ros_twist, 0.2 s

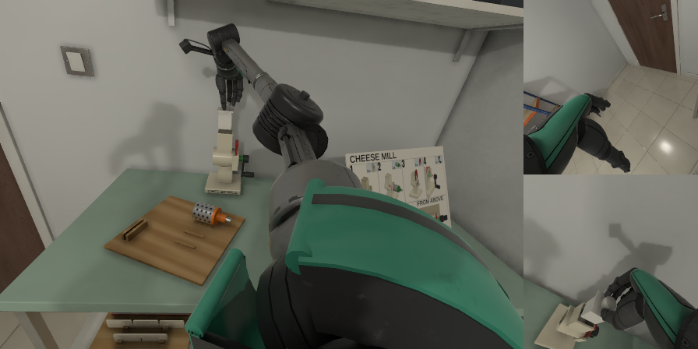R 418 -816 316, 0 -12 -99, 30 -95 12, 20, tips 15 27 124, 21 62 126, 4 63 126, -13 56 122, -28 58 109. L 434 205 495, 0 0 -100, -100 0 0, 96, tips 15 12 123, 21 -106 124, 4 -106 125, -13 -107 122, -28 -104 102. Base. Head -73 26. Camera 78 -88 479, 22 -86 -46, -95 -30 11

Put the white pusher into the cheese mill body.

right_twist: {linear: {x: -0.004, y: 0.003, z: -0.014}, angular: {x: 0.00, y: 0.00, z: 0.04}}
right_gripper: {position: 0.005}
right_thumb: {thumb_x: 0.000, thumb_y: 0.000, thumb_z: 0.000}
right_index: {index_x: 0.000, index_y: 0.000, index_z: 0.000}
right_middle: {middle_x: 0.000, middle_y: 0.000, middle_z: 0.000}
right_ring: {ring_x: 0.000, ring_y: 0.000, ring_z: 0.000}
right_little: {little_x: 0.000, little_y: 0.000, little_z: 0.000}
left_twist: {linear: {x: 0.000, y: 0.000, z: 0.000}, angular: {x: 0.00, y: 0.00, z: 0.00}}
left_gripper: {position: 0.096}
left_thumb: {thumb_x: 0.000, thumb_y: 0.000, thumb_z: 0.000}
left_index: {index_x: 0.000, index_y: 0.000, index_z: 0.000}
left_middle: {middle_x: 0.000, middle_y: 0.000, middle_z: 0.000}
left_ring: {ring_x: 0.000, ring_y: 0.000, ring_z: 0.000}
left_little: {little_x: 0.000, little_y: 0.000, little_z: 0.000}
cmd_vel: {linear: {x: 0.000, y: 0.000}, angular: {z: 0.00}}
head: {pan: 0.00, tilt: 0.00}
